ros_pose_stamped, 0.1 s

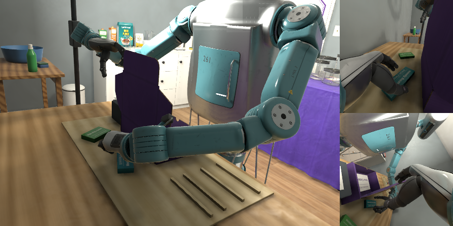R 445 -179 223, 13 67 -73, -55 66 51, 70, tips 15 5 125, 21 89 126, 4 89 125. L 514 71 43, -46 -51 -73, -62 77 -14, 62, tips 15 -8 125, 21 -85 126, 4 -86 125. Base. Camera 775 626 383, -55 -76 -34, -82 56 8
right_pose: {position: {x: 0.4454, y: -0.1793, z: 0.2234}, orientation: {x: -0.249, y: 0.896, z: 0.329, w: 0.165}}
right_gripper: {position: 0.0697}
right_thumb: {thumb_x: 0.0151, thumb_y: 0.0047, thumb_z: 0.1248}
right_index: {index_x: 0.0211, index_y: 0.0894, index_z: 0.1258}
right_middle: {middle_x: 0.0041, middle_y: 0.0894, middle_z: 0.1254}
left_pose: {position: {x: 0.5142, y: 0.0710, z: 0.0425}, orientation: {x: 0.286, y: -0.884, z: 0.183, w: 0.321}}
left_gripper: {position: 0.0622}
left_thumb: {thumb_x: 0.0152, thumb_y: -0.0082, thumb_z: 0.1245}
left_index: {index_x: 0.0206, index_y: -0.0851, index_z: 0.1257}
left_middle: {middle_x: 0.0044, middle_y: -0.0858, middle_z: 0.1253}
base: {forward: 0.0000, left: 0.0000, turn_left: 0.000}

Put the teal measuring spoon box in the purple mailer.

right_gripper: {position: 0.0701}
right_thumb: {thumb_x: 0.0153, thumb_y: 0.0044, thumb_z: 0.1248}
right_index: {index_x: 0.0211, index_y: 0.0899, index_z: 0.1256}
right_middle: {middle_x: 0.0041, middle_y: 0.0892, middle_z: 0.1253}
left_pose: {position: {x: 0.5142, y: 0.0710, z: 0.0225}, orientation: {x: 0.287, y: -0.884, z: 0.183, w: 0.321}}
left_gripper: {position: 0.0623}
left_thumb: {thumb_x: 0.0154, thumb_y: -0.0083, thumb_z: 0.1245}
left_index: {index_x: 0.0206, index_y: -0.0853, index_z: 0.1257}
left_middle: {middle_x: 0.0043, middle_y: -0.0856, middle_z: 0.1253}
